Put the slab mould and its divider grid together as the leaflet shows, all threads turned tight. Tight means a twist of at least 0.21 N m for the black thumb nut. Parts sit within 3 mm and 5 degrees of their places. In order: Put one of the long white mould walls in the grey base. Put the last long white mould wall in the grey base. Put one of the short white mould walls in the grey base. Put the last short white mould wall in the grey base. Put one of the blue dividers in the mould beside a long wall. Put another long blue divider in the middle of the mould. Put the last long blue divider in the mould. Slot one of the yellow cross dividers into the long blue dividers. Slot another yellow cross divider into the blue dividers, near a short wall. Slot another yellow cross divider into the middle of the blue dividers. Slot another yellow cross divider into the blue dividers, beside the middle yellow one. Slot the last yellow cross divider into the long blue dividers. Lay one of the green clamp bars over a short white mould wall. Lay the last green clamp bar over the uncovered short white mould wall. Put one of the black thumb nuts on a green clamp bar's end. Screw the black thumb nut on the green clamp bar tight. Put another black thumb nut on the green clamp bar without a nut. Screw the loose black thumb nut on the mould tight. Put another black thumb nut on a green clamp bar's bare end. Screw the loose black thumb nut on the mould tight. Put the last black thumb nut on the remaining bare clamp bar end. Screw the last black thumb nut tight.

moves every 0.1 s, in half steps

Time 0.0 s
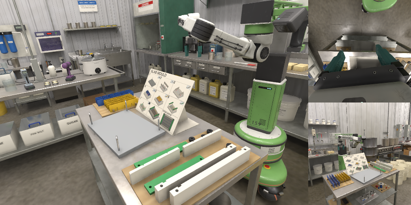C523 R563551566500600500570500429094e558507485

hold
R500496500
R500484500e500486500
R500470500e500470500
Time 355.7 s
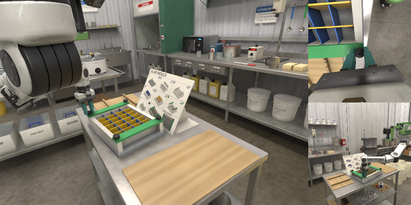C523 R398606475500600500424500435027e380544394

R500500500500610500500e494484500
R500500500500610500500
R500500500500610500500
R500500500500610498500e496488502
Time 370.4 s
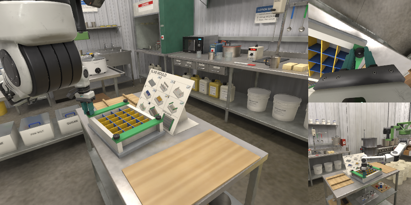C523 R398607475500600500409500541029e379541395

R502498500500606500500
R500498500500606500500
R502498500500606500500
R500498500500606500500e498488504
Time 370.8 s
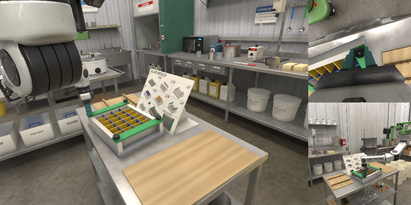C523 R398607475500600500464500593029e379539395

R500498500500606500500
R500498500500606500500
R500498500500606500500e498488504
R500498500500606500500
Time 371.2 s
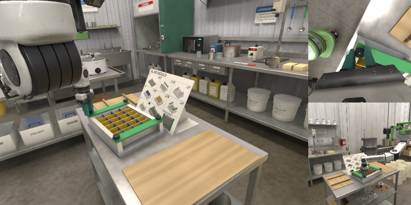C523 R398607475500600500540500592029e378536396

R502498500500604500500
R500498500500604500500
R500498500500606500500e498488504
R500498500500584500500
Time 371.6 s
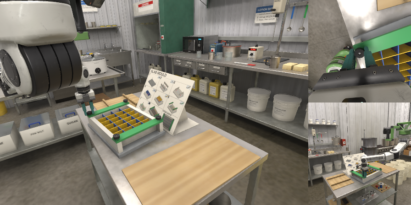C523 R398607475500600500591500541029e378535396

R500498500500544500500
hold
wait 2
R500498498500502500515
hold
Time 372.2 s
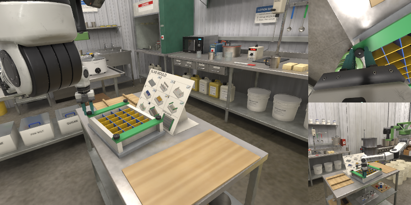C523 R398607475500600500595500531029e378534396

hold
hold
R500500500
hold
hold
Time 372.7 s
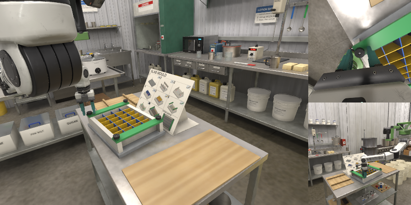C523 R398607475500600500595500530044e378534396

hold
R500480498500500500540
R500458498500500500540
R502430496500500500540
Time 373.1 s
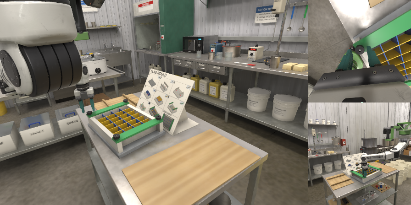C523 R398601475500600500595500530046e377532396

R505412490500500500540
R508402477500500500540e475446484
R509402465500500500534e470444474
R516410449
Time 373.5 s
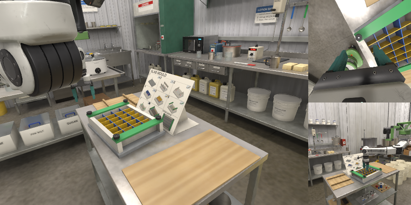C523 R400581469500600500595500530082e372522393

R521422436
R522440428
R522460428
R519478442e479486468
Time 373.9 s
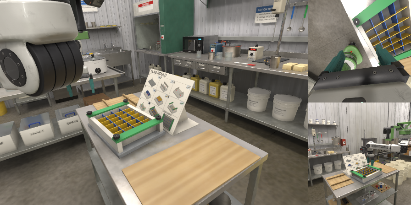C523 R405569455500600501595500530094e365517384

R513490461e488492481
R506498479e495496492
Re498502496
hold
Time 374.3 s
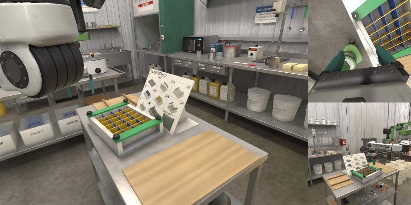C523 R406569451500600500595500530094e363516381

hold
hold
hold
hold
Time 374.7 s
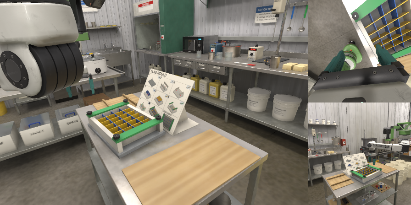C523 R406569451500600500595500530094e363516381

hold
hold
hold
hold
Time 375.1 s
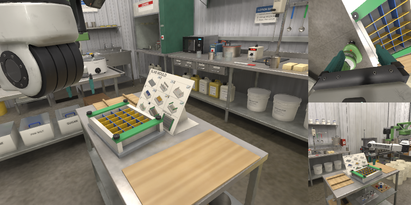C523 R406569451500600500595500530094e363516381

done
